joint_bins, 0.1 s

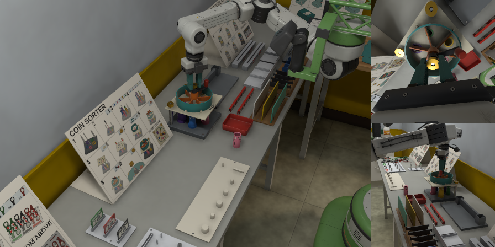R joints 24 107 -98 82 -72 84 93, 832 175 193, 0 0 -100, -60 -80 -1, 27. Torso joints 332. Base. Camera 228 1434 1098, 36 -70 -62, -89 -45 -1

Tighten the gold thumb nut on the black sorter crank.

128 131 124 128 131 125 170 48 128 128 128 128
